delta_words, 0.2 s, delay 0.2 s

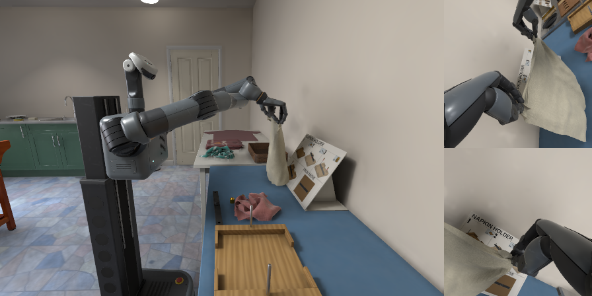R 292 135 1068, 32 95 1, 94 -32 -11, 0, tips 15 34 122, 23 45 123, 6 45 123, -13 48 121. L 291 135 1339, 32 95 0, -55 18 81, 0, tips 18 -43 120, 24 -56 123, 6 -43 122, -13 -48 121. Base. Camera 502, 0 25 97, 100 0 0

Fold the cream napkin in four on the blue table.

R left 37 down 84 near 1 tipaway 1 cw 7 tipleft 7t505525490i499484492m500493496r500501500 L left 37 down 84 ccw 1 tipleft 7t503481491i499514494m500505497r500500500 B500500500
